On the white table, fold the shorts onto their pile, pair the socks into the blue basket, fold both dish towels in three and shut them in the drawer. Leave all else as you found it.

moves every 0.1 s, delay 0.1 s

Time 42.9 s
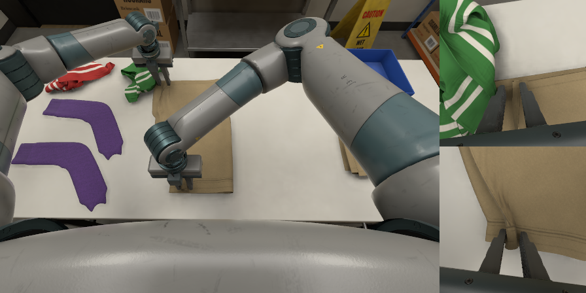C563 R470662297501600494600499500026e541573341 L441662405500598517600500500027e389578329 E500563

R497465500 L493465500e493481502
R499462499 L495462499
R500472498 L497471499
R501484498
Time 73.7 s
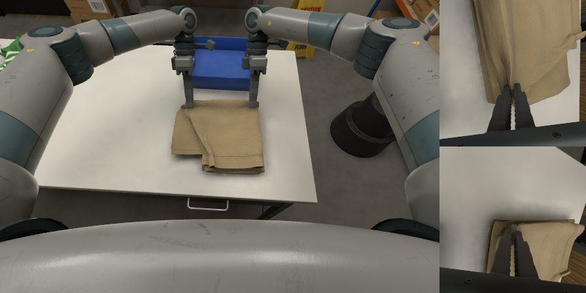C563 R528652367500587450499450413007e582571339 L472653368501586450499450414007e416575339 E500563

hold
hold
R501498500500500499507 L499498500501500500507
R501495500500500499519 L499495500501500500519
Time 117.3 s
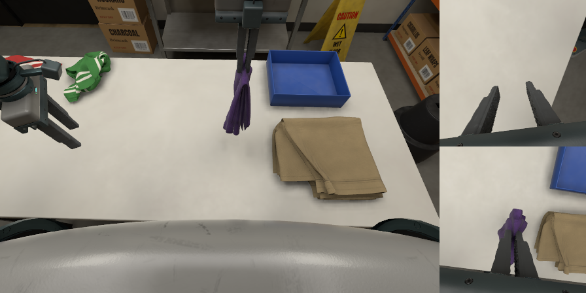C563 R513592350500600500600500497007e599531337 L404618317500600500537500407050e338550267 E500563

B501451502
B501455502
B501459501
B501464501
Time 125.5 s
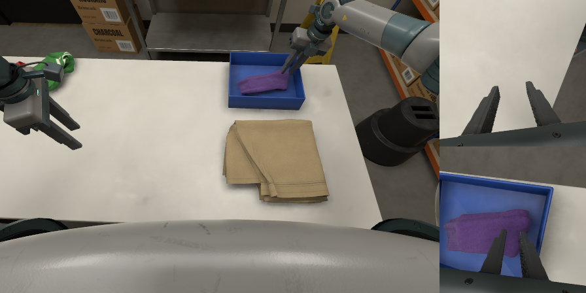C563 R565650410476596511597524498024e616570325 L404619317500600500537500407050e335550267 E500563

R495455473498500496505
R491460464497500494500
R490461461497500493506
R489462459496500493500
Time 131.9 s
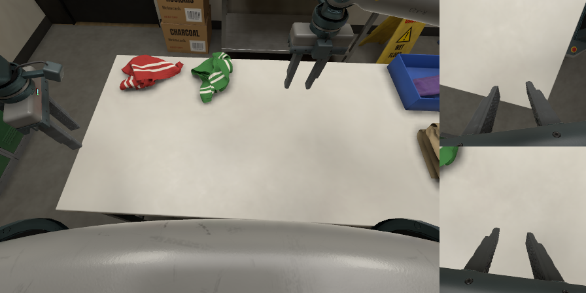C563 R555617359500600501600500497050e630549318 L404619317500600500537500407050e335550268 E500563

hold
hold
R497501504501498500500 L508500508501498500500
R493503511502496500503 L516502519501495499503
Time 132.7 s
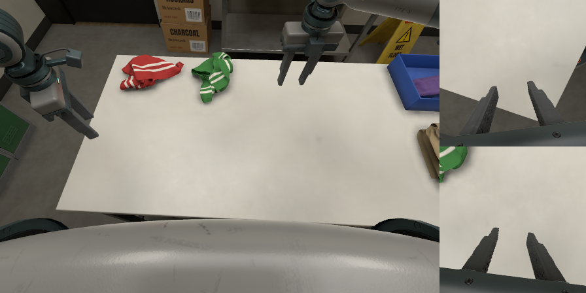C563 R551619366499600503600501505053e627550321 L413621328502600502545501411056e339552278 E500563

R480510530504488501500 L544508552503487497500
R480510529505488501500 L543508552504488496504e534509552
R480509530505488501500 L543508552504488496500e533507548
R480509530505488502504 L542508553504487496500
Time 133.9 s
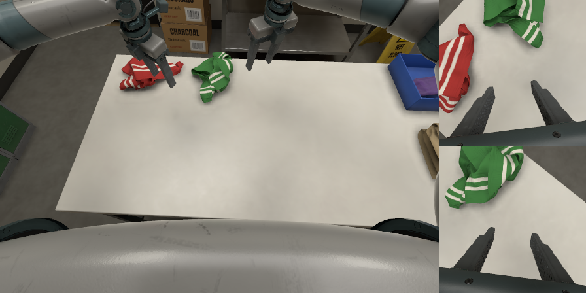C563 R531629396492599514589501545067e605557334 L454630380509599513578501438069e375561323 E500563

R483508524504490501500 L534506543503489497500e541504524
R487505518503492501500 L526505533503492497500e533505518
R492502511 L515502520502495498500e521503511
Le511504505
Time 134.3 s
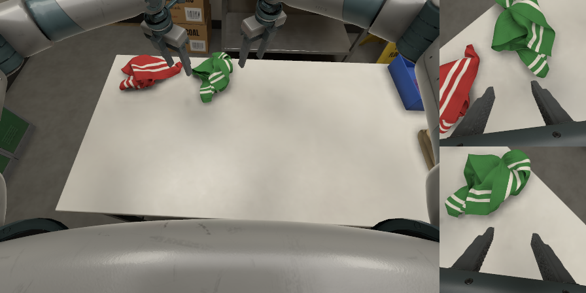C563 R526632404489598516584500555070e598559336 L465632394510598516585500447069e388563331 E500563

hold
R499499499501500500500 L501499500501500500500
hold
hold
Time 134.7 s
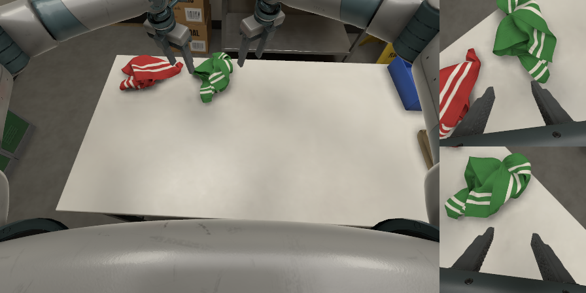C563 R525633405489598517583500556070e597559337 L466633396511598518586500448069e390564332 E500563

L504501496503501503500
L508502492505503507495
L513504488508505511500
L518505485510507514491
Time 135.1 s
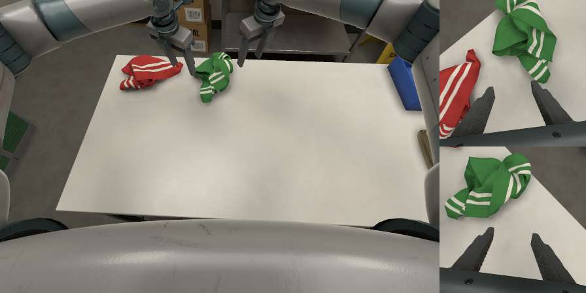C563 R525633405489598517583500556070e597559337 L467633395508598520585503447069e391564333 E500563

L520507483512508516500
L522507482513509517496
L521507482513509517500
L522506482513509517496
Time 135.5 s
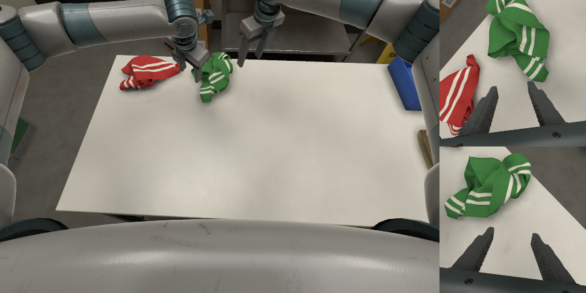C563 R525633405489598517583500556070e597559337 L474636389492594533577527442056e398563336 E500563

L522506482513508517500
L522506483513508517495e545500513
L523508485513508518500e549502512
L525509489513509518494
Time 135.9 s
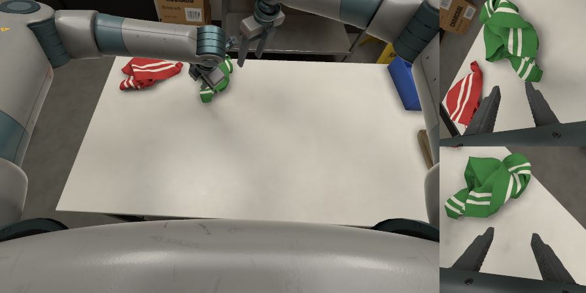C563 R525633405489598517583500556070e597559337 L481638384479585548564549441047e411564340 E500563

L527513495513509517500
L529516500513509517493
L530518503513509517500
L530519504513509517494
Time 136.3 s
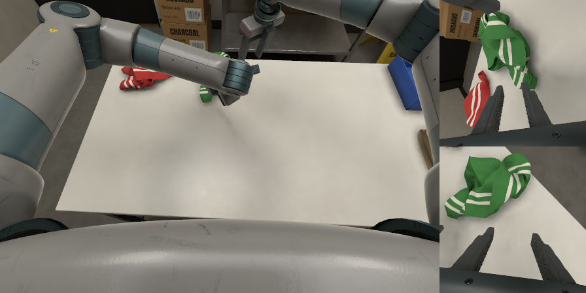C563 R525632405489598517583500556070e596559337 L489643383469572562546569444034e428566343 E500563

L529520506513508517500
L526522507512508516500
L517522508508506511500
L508520509505504506500
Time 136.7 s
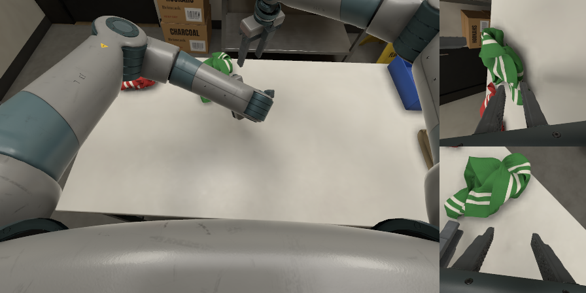C563 R525633405489598517583500556070e596559337 L499650385463556574526583451028e446573342 E500563

L501514507
hold
hold
hold
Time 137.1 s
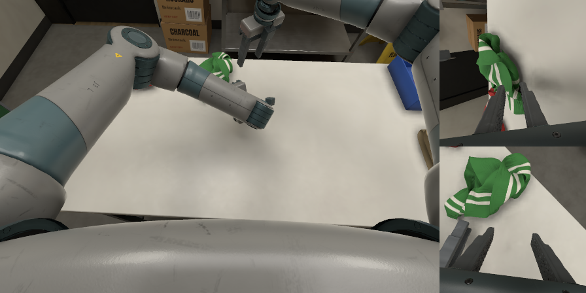C563 R525633405489598517583500556070e596559337 L500655387463552577523585453028e451577340 E500563

hold
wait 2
L497499499
hold
hold
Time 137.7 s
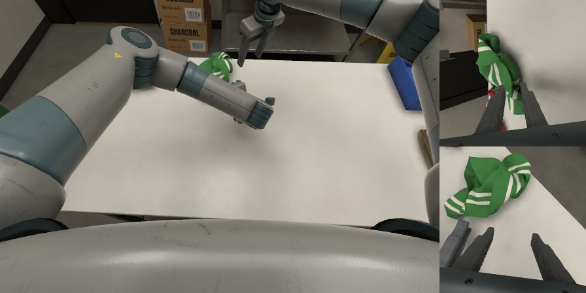C563 R525633405489598517583500556070e596559337 L500655387463552577523585453028e451577340 E500563

hold
hold
L496500505e500497501
L493501511
L490501516
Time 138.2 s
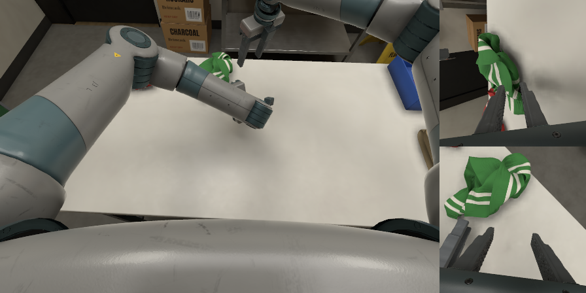C563 R525633405489598517583500556070e596559337 L499655388463552577523585453028e451577340 E500563

L489502517499499499500
L489501518
L490501517
L493500512
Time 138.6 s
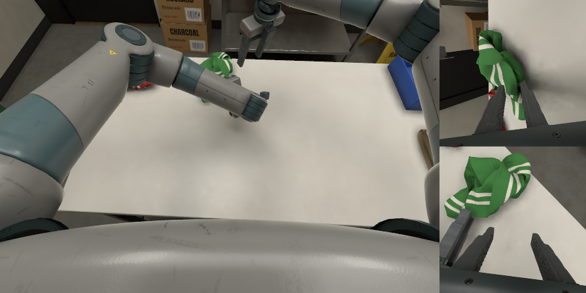C563 R525632405489598517583500556070e596559337 L496656394462553576523585452028e449576341 E500563

L496500506
hold
hold
hold
L499499499500500500484
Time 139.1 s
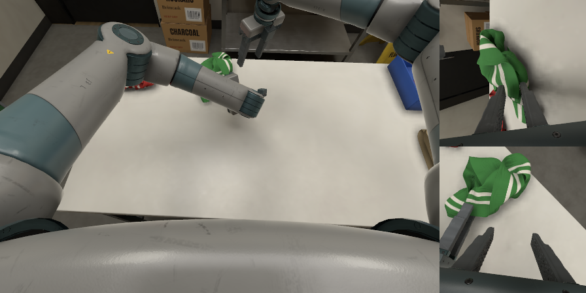C563 R525632405489598517583500556070e596559337 L495656397463553576524585452028e447576341 E500563

hold
hold
hold
L499499499500500500494
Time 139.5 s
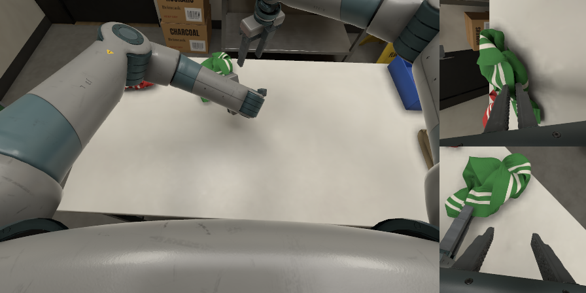C563 R525632405489598517583500556070e596559337 L495656397463553576524585452012e447576341 E500563

L499499499500500500494
L499499499500500500495
hold
hold
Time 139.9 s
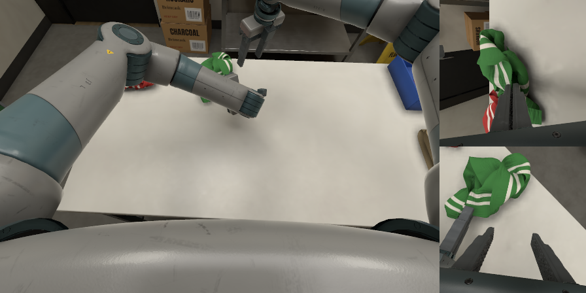C563 R525632405489598517583500556070e596559337 L495656397463553576523585452002e447576341 E500563

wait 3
R502497498500504502500 L499494499
R505496498501508504497 L498489499
R510494498501514507500 L497483500501500500500
R513493498501519508500 L495478500
R514492497501522510500 L495476501e493483504
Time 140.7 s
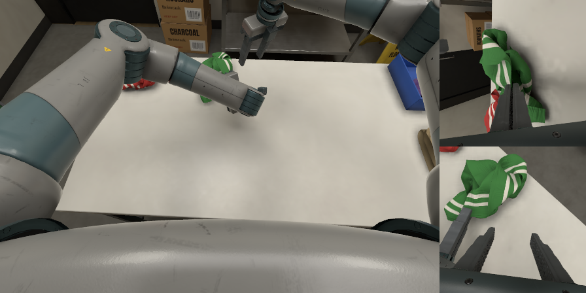C563 R526632405486597519587503549067e599560336 L494654397463553576523585452002e446574342 E500563

R515492497501523510496 L494474501e493482504
R515491498501523510500 L495474501e493481504
R516491498501523510500 L495474500e493481504
R516491498501523510500 L495473501
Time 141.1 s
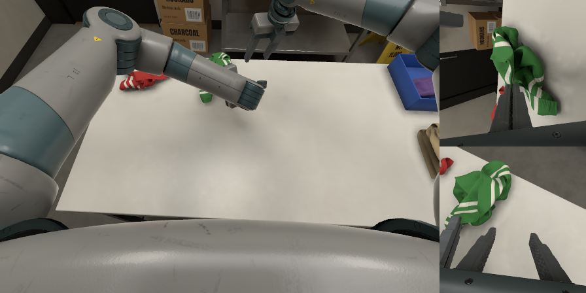C563 R531630404482596523595511529063e608561332 L493647397463553576523585452002e444569343 E500563

R515492497501523511497 L494473501
R515491497501523511500 L494472500
R514491495501523511500 L494471499
R512490493500522512500 L493469498500502500500
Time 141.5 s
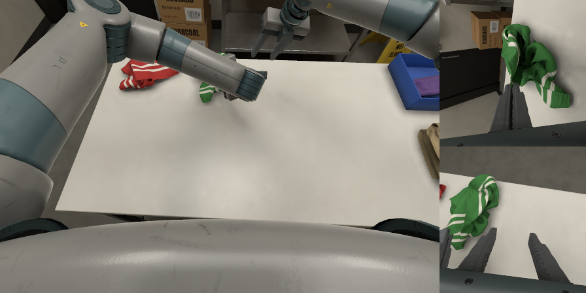C563 R536627404477592531597524501060e616562327 L491637398463553576523585453002e441562344 E500563

R509489491499520514497 L492467497500503500500
R506489489498519516500e522505482 L491464496500504500500
R505488487497518517500 L491463494500505500500
R503487485497518518500 L491461494500505500500e479470501
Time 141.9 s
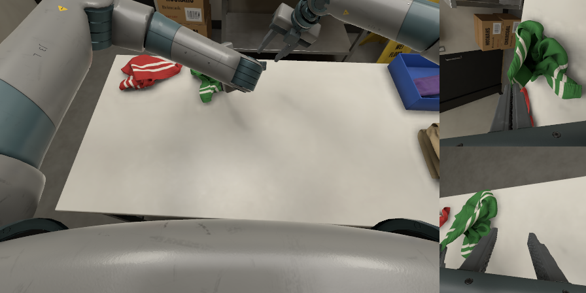C563 R540624402472589536590538478057e623564321 L489627397465553577522585452002e436555345 E500563

R504488485497518518500 L491461493500505500500e480469499
R504488485497517518500 L491460494499505500500e480469498
R504488485497517518496 L491460493499505500500e479471497
R503487485497517518500 L490460494499505500500e478472496
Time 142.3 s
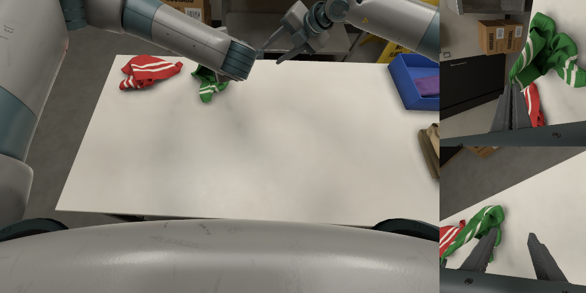C563 R542620397462583540574553459057e631566314 L487614396470553579519585450002e429544345 E500563

R503488485496518517500 L490461493500505500500e478472495
R504488485496518517500 L490461493500505500500e479472494
R504487486497518518500 L490461493500505500500e479472493
R505487486497518518500 L491460493499505500500e479473492
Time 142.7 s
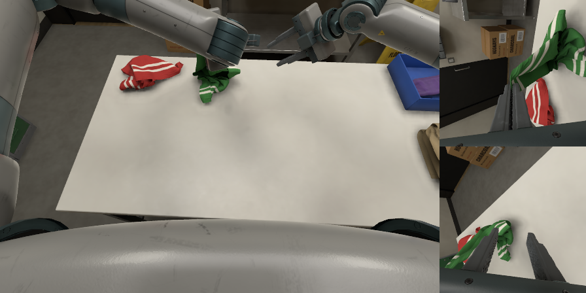C563 R543617393455577545553564444053e638569306 L484602394474554580516584449002e422535343 E500563

R505487485497518518497 L491460494499505500500e478474491
R503487485497517518500 L491461493499505500500e479474490
R500488484497517518500 L491462493500505500500e479474489
R497488483495515519500 L492463492500504500500
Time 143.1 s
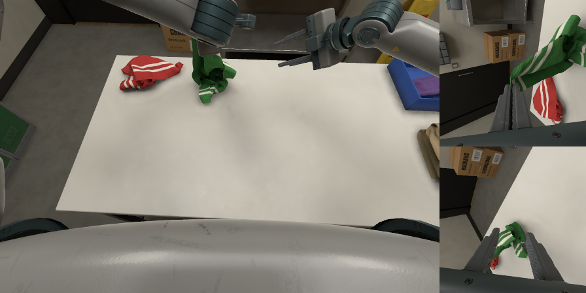C563 R545614389451570552529570435050e643571298 L481592393479555581514584447002e414526341 E500563

R493489481493512520497 L493463492500504500500
R490489480491510521500 L493464492499503500500
R487490478491508522500 L493466492499503500500
R485490477490508522500 L494466491500503500500
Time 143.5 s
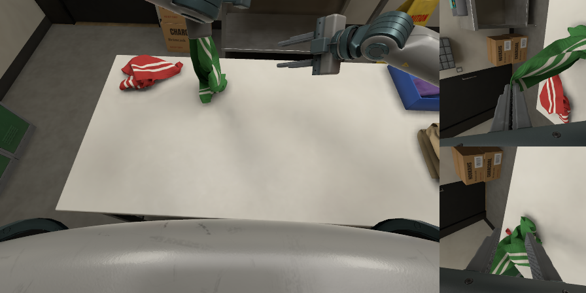C563 R544610384445562557503569428047e647573291 L479579390483555582511583446002e409518337 E500563

R484490477490508522500 L494467491500503500500
R484490477490508522500 L494466491500503500500e486479488
R485490478491509522497 L494467491500503500500e486479487
R485489477491509522500 L494466491500503500500
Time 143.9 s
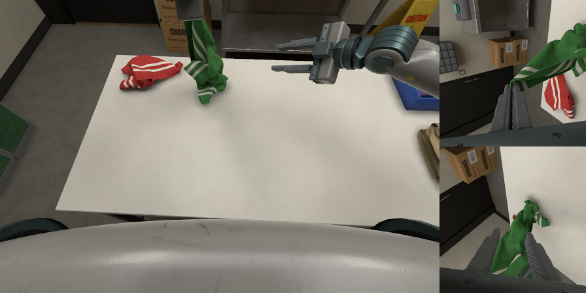C563 R540607377436553556480558421047e649577286 L478569388486556582509583445002e404512333 E500563

R485489478491508522500 L494466491499504500500
R485489478491508522500 L494466491
R485489478491508522500 L493466491500503500500
R485490478491508522500 L494467491500503500500
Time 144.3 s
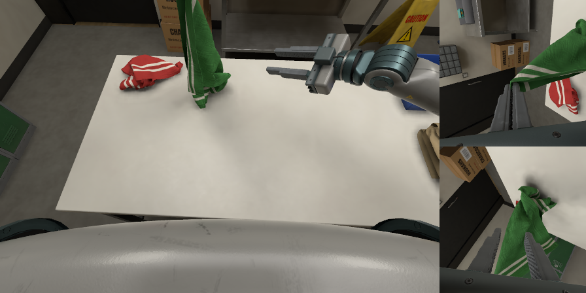C563 R535603369429541558457540419044e650582280 L476556385489556582507583444002e399505329 E500563

R485489478491508522496e496528482 L494467491500504500500
R486489478490508522500e493532481 L494467491
R487489479491508521500e490536480 L494467491500503500500
R489491482492507518500e489535481 L494472492500503500500
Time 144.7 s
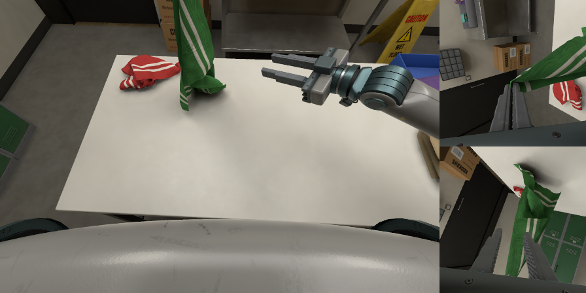C563 R530600363426530561442518420040e650590274 L474546383492557582505582444002e395500324 E500563

R491493486494506514500e489529485 L495478494
R494495491496504509500 L497487496
hold
hold
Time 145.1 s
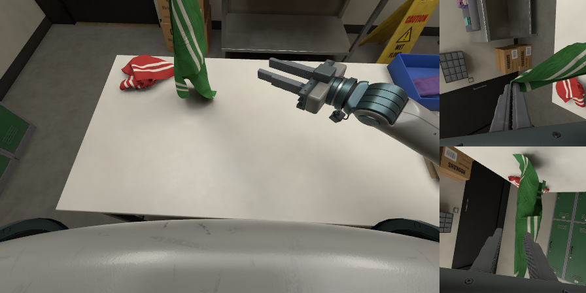C563 R528598358426522564435501424040e646600269 L473539381494557582504582444002e392497321 E500563

hold
hold
hold
R499499499
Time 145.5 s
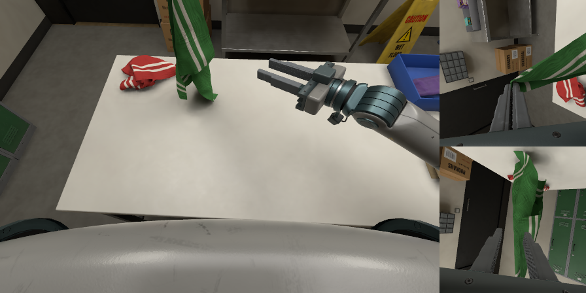C563 R527598358426521564434499425040e646601268 L473538381494557582504582443002e392496321 E500563

L499499498
hold
R498499499
hold
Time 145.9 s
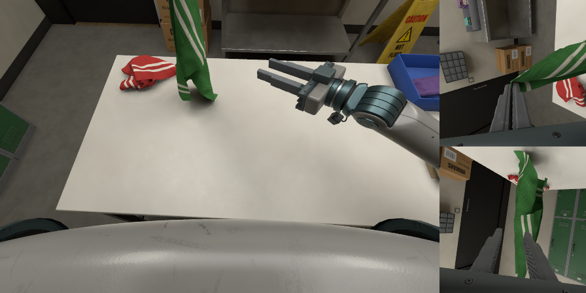C563 R527598358426521564434500425040e646601268 L473538381494557582504582444002e392496321 E500563

hold
hold
hold
hold
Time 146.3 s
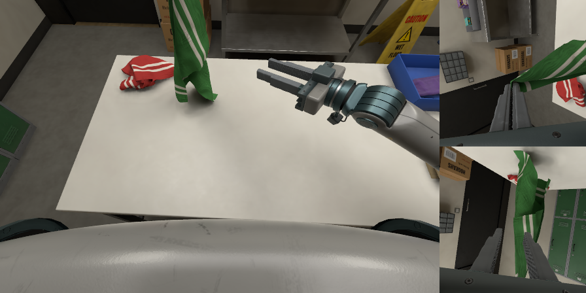C563 R527598358426521564434500425040e646602268 L473538381494557582504582444002e392496321 E500563

hold
hold
hold
hold
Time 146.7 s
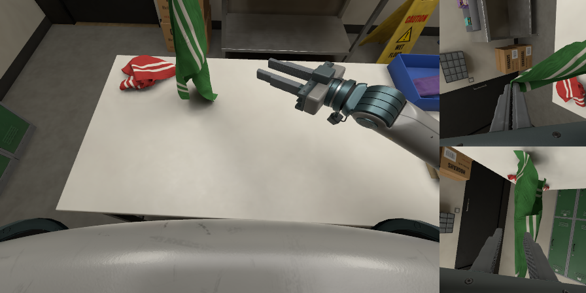C563 R527598358426521564434500425040e646602268 L473538381494557582504582444002e392496321 E500563

hold
hold
hold
hold
